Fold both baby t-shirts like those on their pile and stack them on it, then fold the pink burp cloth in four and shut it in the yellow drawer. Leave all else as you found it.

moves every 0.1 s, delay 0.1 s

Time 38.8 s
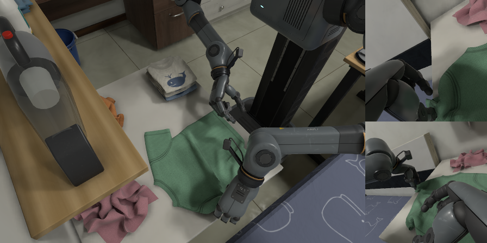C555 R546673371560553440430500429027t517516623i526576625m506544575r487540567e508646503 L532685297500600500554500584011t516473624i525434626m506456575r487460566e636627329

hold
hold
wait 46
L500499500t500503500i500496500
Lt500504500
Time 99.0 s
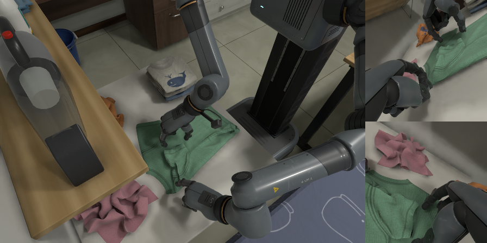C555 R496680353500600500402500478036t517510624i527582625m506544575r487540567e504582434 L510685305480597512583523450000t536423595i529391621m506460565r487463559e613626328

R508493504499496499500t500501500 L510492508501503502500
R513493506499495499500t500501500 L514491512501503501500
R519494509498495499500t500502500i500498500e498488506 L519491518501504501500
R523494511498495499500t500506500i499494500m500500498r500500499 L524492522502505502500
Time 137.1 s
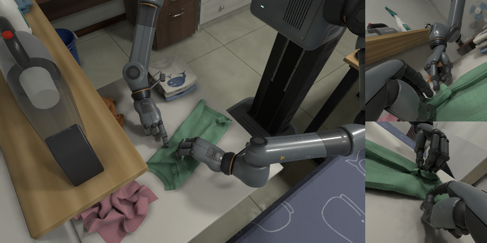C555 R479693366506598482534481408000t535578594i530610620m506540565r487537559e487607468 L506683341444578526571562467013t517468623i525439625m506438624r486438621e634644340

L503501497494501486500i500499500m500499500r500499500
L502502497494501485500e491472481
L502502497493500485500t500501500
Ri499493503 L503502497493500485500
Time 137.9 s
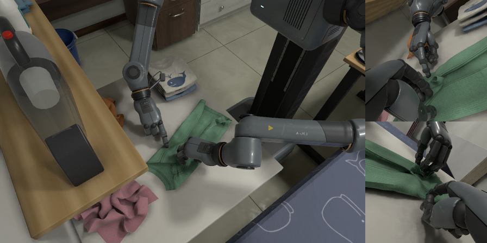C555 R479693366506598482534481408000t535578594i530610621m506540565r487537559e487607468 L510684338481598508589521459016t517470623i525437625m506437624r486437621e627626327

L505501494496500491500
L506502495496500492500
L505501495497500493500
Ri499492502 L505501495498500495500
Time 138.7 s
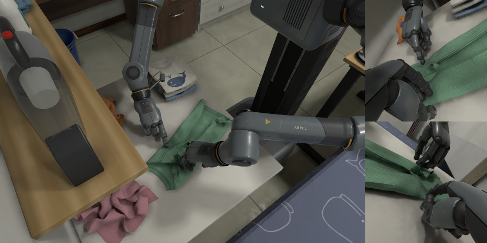C555 R479693366507598482534481408000t535578594i530610620m506540565r487537559e487607468 L515685333499600500591501459016t517470623i525437625m506437624r486437621e625622325

L503487495t500502500i500498500m500499500r500499500
L503486496i500499500m500499500r500499500
L503487497
L502493498
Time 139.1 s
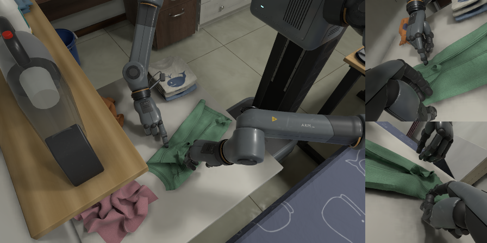C555 R479693366507598482534481408000t535578594i530610621m506540565r487537559e487607468 L518679331500600500591500459019t516471624i525435625m506436624r486435621e627619324

hold
hold
hold
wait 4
L494499505500503501500t500499500i500502500r500502500
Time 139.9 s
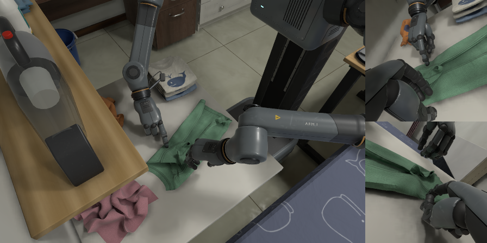C555 R479693366507598482534481408000t535578594i530610621m506540565r487537559e487607468 L518677331500600500591500458020t516472624i525435625m506435625r486435621e627618324

L489498512501506502500t501495499i500504499m500501500r500503500
L487498515501507502500t500498500i500503500m500502500r500502500
L487499514501507502500t500498500i500501500m500501500r500503500
L487499513501507502500t500495499i500503499m500501499
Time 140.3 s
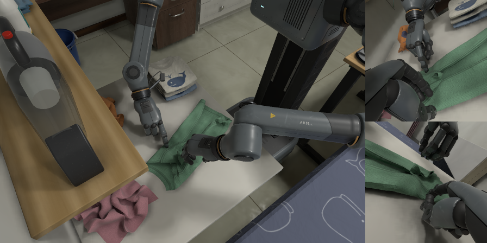C555 R479693366507598482534481408000t535578594i530610621m506540565r487537559e487607468 L515676335498600501588502452015t517469623i525438624m506436625r486437621e624619325

R500505501 L488499513502507502500t500497500i500503500m500505500r500504500
Ri499493502 L489500513502507502500t500497500m500504500
L489500512501506502500t500498501i500503501m500504501r500503500
L490501511501505501500t500499500i500501500m500500499
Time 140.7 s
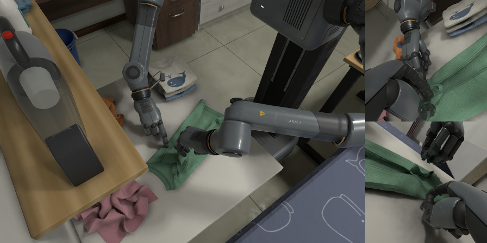C555 R479693366506598482534481408000t535578594i530610621m506540565r487537559e487607468 L509676341495600503582506443009t517466623i525441625m506440624r486441621e619622325

L490502511501505501500t500495498i500504498m500502499r500505500
L490504511501505502500t500496500i499506500m500505500
L490507511501505502500t500498501i500503501m500503501r500505500
L492508509501505501500t500499501i500504500m500504500
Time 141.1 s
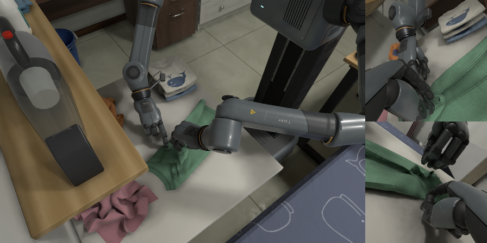C555 R479693366506598482534481408000t535578594i530610620m506540565r487537559e487607468 L505677346493600505577508437001t517462622i524445624m506443624r487446621e614624327

L493509508501504501500t500496500m500504500
L495509505t500497499i500503499m500501500
L498509502500501500500t501493497i500506498m500501499r500502500e497501501
L499509500t501489496i499509497m500503498r500504500e497500501
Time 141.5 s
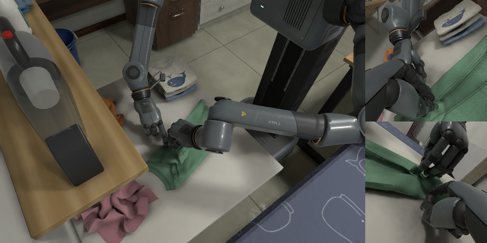C555 R479693366506598482534481408000t535578594i530610620m506540565r487537559e487607468 L502680349492599507573510433000t517460624i524448625m506447625r487448621e610626328

L499510499500500499500t502488496i499509497
L500510500499500499500
L500509500498500499500t502489496
L501507499498500498500
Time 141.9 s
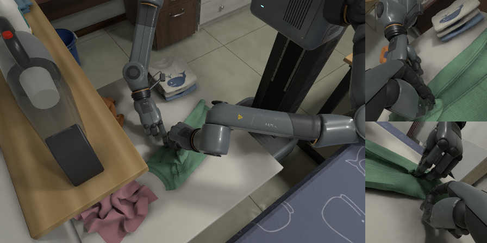C555 R479693366506598482534481408000t535578594i530610620m506540565r487537559e487607468 L502684349493600506573509432000t516458623i524449625m506448623r487452621e609627329

L501504498499499498500
L502503496499497498500
L504502495498495498500
L507502493498494497500
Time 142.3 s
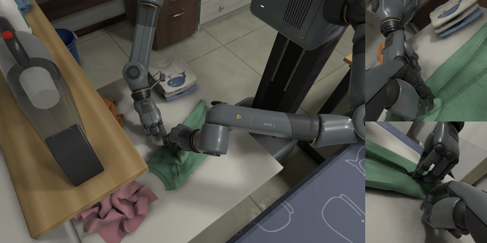C555 R479693366506598482534481408000t535578594i530610620m506540565r487537559e487607468 L503686349496600504575506434000t516457623i524449625m506448623r487452621e609627329

L508502492498493497500
L508502491498492498500
L507501492499492498500
L507501492500492499500
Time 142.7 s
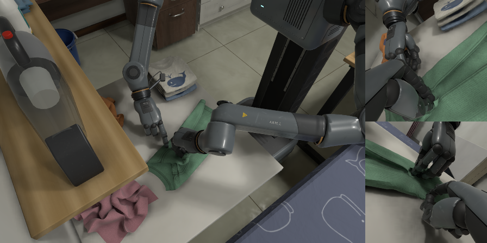C555 R479693366506598482534481408000t535578594i530610620m506540565r487537559e487607468 L505687346499600501580501440000t516457622i524449625m506448623r487452621e613626328

L508502492500493500500
Ri499492503 L508502492500493500500
L507501492500492499500
L507501492500492499500
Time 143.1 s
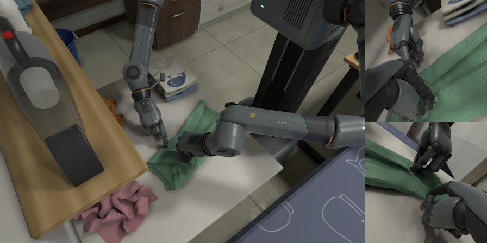C555 R479693366506598482534481408000t535578594i530610620m506540565r487537559e487607468 L509687342500600500587500451000t516457622i524449625m506449623r487452621e618625327

L507501493500494500500
L507502493500495500500
L507502494
L505500495500498500500
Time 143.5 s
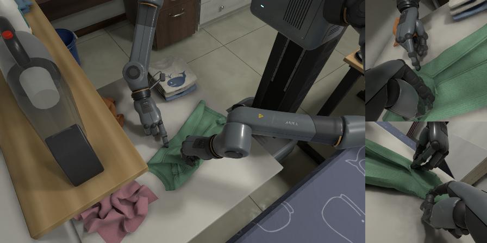C555 R479693366506598482534481408000t535578594i530610621m506540565r487537559e487607468 L512687339500600500592500460000t516456622i524449625m506448623r487452621e622625327

L505498495
L504495496t502495498i500505498m500501500r500498500
L503492497t502501500i500499499m500498500r499494500
Ri499492502 L503489497t501508502i501494500m500494501r499493500
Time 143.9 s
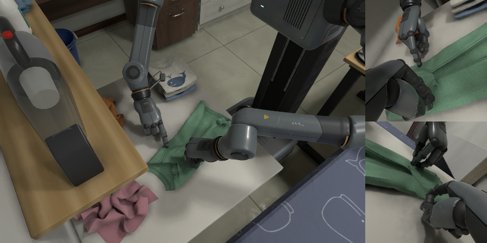C555 R479693366506598482534481408000t535578594i530610621m506540565r487537559e487607468 L515686337500600500592500462000t516457622i524449625m506448624r487452621e625623326

L503487497t501505501i500496500m500496501r499494500
L502487498t500508501i501494500m500494501r499493500
L502488499t500505500e502489496
L501492499e501492497
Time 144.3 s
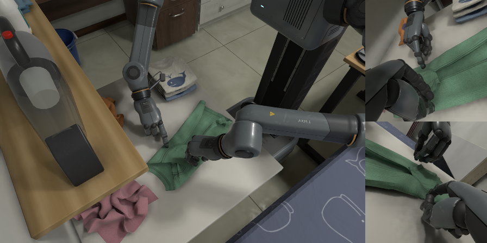C555 R479693366507598482534481408000t535578594i529610620m506540565r487537559e487607468 L516681336500600500592500462004t517463623i524443625m506443625r487443621e627621325

hold
Lr500499500
Ri499493503
L498500500i500499500r500499500
R500502502 L494498499500496500500
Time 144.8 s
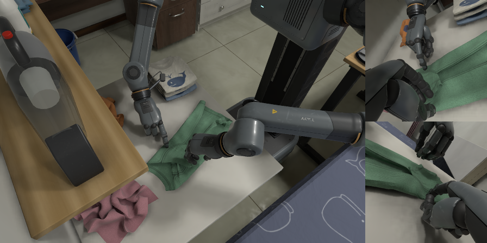C555 R479693366506598482534481408000t535578594i530610620m506540565r487537559e487607468 L517678336500600500592500462010t517466623i525440625m506440625r486440621e627619324

R500499501 L490496498500491500500t500501500i500499500m500499500r500499500
R500496501 L487496498500488500500i500499500
R500494501501499501500i500495501 L487495499499487500500t500502500i500499500m500498500r500499500
R500493502 L487495499499487500500i500499500r500499500
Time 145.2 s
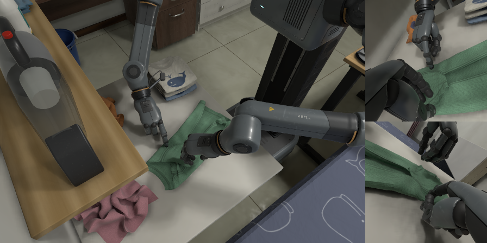C555 R479692366506598483534482408000t535578594i529606622m506540565r487537559e487605468 L513677335500600500596500472011t517467623i525439625m506439625r486439621e625620325

R501492501i500501500 L487496499500487500500t500502500i500498500r500498500
R501492501i501505498 L487497498500486500500i500499500m500499500r500499500
R502492501499499500500i501506498 L486497498500486500500i500499500m500499500r500499500
R502493502 L486497498500486500500i500499500
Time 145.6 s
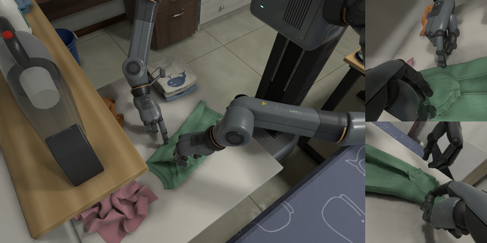C555 R480689367506598483535482408000t535578594i529606622m506540565r487537559e486602469 L507675335500600500600500492015t516469623i525437625m506438625r486437621e621623326

R501493502500499499500 L487497498500486500500t500501500m500499500r500499500
R501494502500499499500 L487497498499486500500i500499500
R502494502499499500500 L487498498499486500500t500501500i500499500m500499500r500499500
R503495502499498500500 L487499498500486500500r500499500
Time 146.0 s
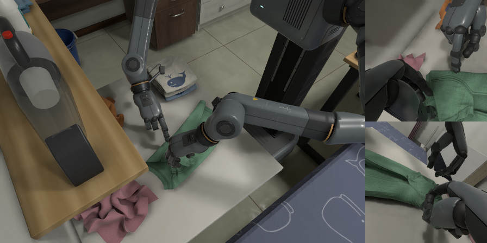C555 R480686368507598483536481409000t535578594i529610621m506540565r487537559e486601470 L501674334500600500599500514017t516470623i525436625m506436625r486436621e616626327

R502496503 L488499498500486500500t501501500i500499500m500499500r500499500
R502497503499499499500 L489500497499486500500
R503498503499499499500 L489500498499486500500t500501500i500499500m500499500r500499500
R504499504499498500500 L490501498500486500500
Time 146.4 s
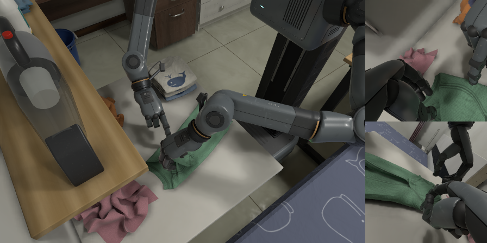C555 R481684368507598481538480410000t535578594i529610621m506540565r487537559e486600472 L496673333500600500594500534019t517471623i525435625m506435625r486435621e610629330

R504500505499498500500 L490501497500486500500t500501500
R505500507499497499500 L491503497500486500500
R507500510499496499500 L490504498500485500500
R509501512498496499500 L491506498499485500500
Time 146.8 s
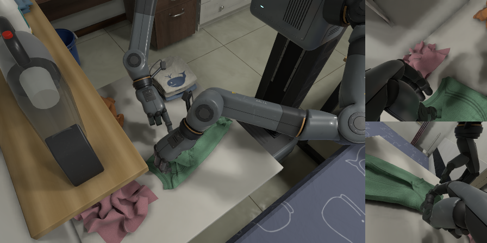C555 R483684371509598480541478411000t535578594i529610621m506540565r487537559e485600474 L492674331500600500584500554020t517472623i525435625m506435625r486434621e604632333

R509502512498496499500 L491507497499486500500i500499500m500499500r500499500
R508502512499496499500 L492508497500487500500e485502507
R508502511499497499500 L493508498500488500500
R507502509499497499500 L494509498500490500500
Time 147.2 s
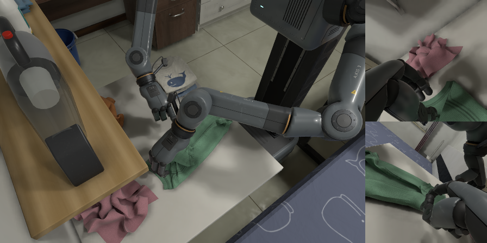C555 R487684375511597479545476414000t535578594i529610621m506540565r487537559e485601479 L488677331500600500573500569021t517472623i525434625m506434625r486434621e597634337

R506502508499497500500 L495509499500492500500
R504502506 L497508499499495500500
R503503503500499499500 L499508500499497500500
R502505501 L500508500
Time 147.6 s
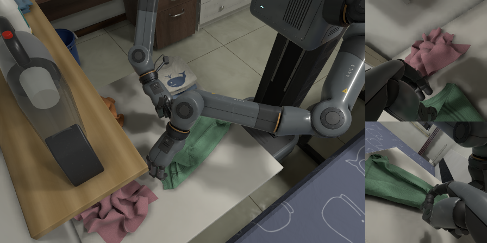C555 R489685379512597478549475416000t535578594i529610621m506540565r487537559e485602482 L486680330500600500562500578021t517472623i525434625m506434625r486434621e593636340

R500507500500500500500 L500509500
R499509500 L500508500
R500510500 L500508500
R501512500 L500508500
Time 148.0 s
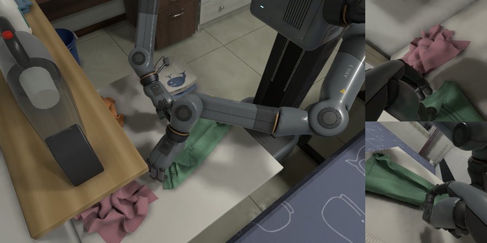C555 R490688379513597478549474417000t535578594i529610621m506540565r487537559e485604482 L486684330500600500561500579021t517472623i525434625m506434625r486434621e592637341

R500512500 L501509500
R500512500 L501509500
R500511500 L500507500
R500507500 L500506500
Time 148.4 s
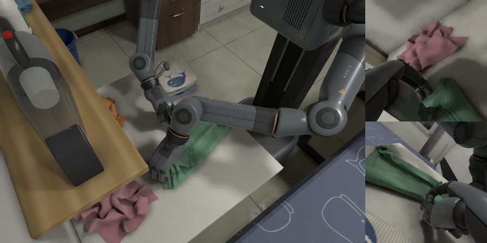C555 R490693379513597478549474417000t535578594i530610621m506540565r487537559e486607481 L486688330500600500561500579022t517472623i525434625m506434625r486434621e593638342

hold
hold
Ri500498501
L501506500t501498501i500502500m500502500r500502500
